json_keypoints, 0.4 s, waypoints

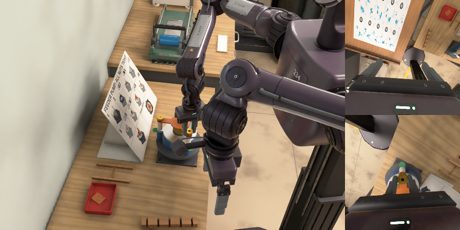R 351 -248 190, 0 0 -100, 95 30 0, 28. L 415 298 541, 0 0 -100, 0 -100 0, 110. Base. Camera 611 836 1245, -13 -74 -66, -99 14 4
{"right": {"points": [351.0, -248.1, 309.6, 328.0, -255.5, 189.7, 373.6, -241.4, 189.6]}, "left": {"points": [415.1, 297.9, 661.2, 414.9, 233.0, 541.1, 414.9, 363.0, 541.2]}, "base": [0.0, 0.0, 0.000]}

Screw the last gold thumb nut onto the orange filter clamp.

{"right": {"points": [351.7, -247.6, 302.4, 341.3, -248.9, 182.4, 361.2, -246.8, 182.4]}, "left": {"points": [414.7, 298.4, 661.3, 414.4, 233.4, 541.3, 414.5, 363.4, 541.2]}}
